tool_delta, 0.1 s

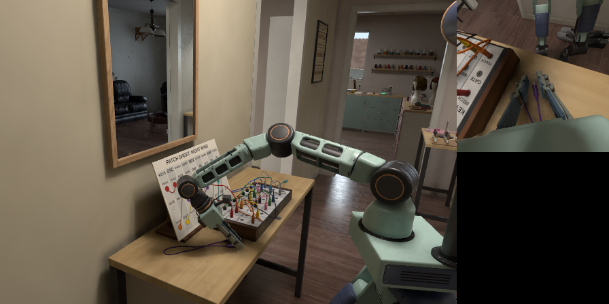R 53 626 1021, 63 77 10, 15 1 -99, 24. Base. Camera 1450, 1 28 96, 100 -3 0

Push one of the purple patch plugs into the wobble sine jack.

R495501490499503499501 B500500500
